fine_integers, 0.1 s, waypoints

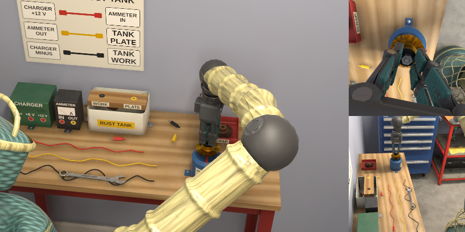R 683 -389 947, 1 1 -100, -100 9 -1, 24. Camera -654 -541 2111, 76 15 -63, 22 -98 3
68277,-38930,94736,-21074,23161,-30,2370

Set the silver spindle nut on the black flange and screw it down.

68250,-39071,94693,-27644,14735,17,2372
